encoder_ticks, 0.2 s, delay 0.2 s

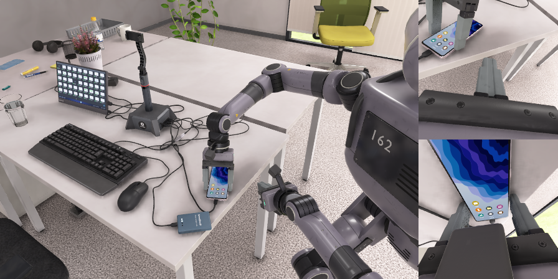R joints 56 71 -69 102 -90 65 -38, 435 -340 17, 14 31 -94, -90 44 1, 68. L joints 56 1 -87 91 -123 28 0, 331 -236 66, 3 -90 -44, -100 -3 1, 0. Torso joints 282. Camera 692 398 752, -25 -78 -58, -95 33 -3
2684,2858,1261,3205,1022,2785,1615,68,2688,2064,1059,3083,647,2370,2046,0,282

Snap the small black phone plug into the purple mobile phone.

2717,2847,1230,3184,1063,2815,1475,58,2689,2064,1059,3084,646,2371,2047,0,281
